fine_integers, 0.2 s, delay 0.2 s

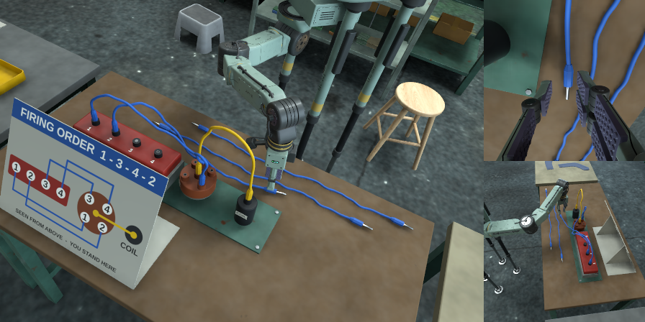R 529 542 929, -6 4 -100, -57 -82 0, 32. Base. Camera 940 1063 1742, -33 -56 -76, -92 36 13
52903,54222,92851,-29765,9289,1078,3159,0,0,0

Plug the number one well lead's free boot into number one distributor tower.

52782,53837,91942,-29657,9694,1068,3160,-7,-3,2
